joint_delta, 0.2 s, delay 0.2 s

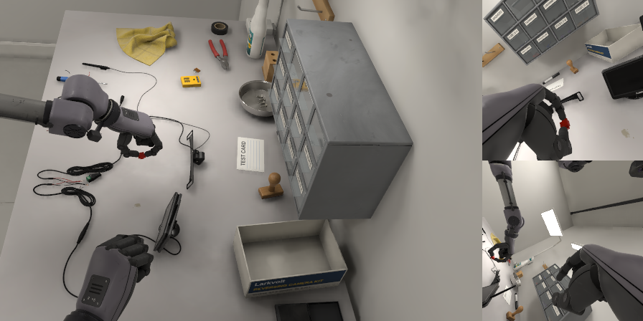R joints -15 15 110 106 -58 -112, 395 -92 266, 60 63 -49, -3 64 77, 10, tips 15 29 124, 22 64 126, 5 44 74, -11 40 66, -27 38 59. L joints -18 3 96 -7 -35 18, 386 300 83, 11 -3 -99, -98 -19 -10, 5, tips 16 -32 108, 22 -58 110, 5 -45 63, -12 -43 56, -28 -40 51. Torso joints 615. Base. Camera 420 -500 934, 18 67 -72, 98 -12 14

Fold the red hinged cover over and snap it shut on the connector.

R500500500501500500501t500500500i500499499m500500499r500500500l500500500 L555496331425578571495t502490496i499510494m500500500r500500500l500500500 B500500500
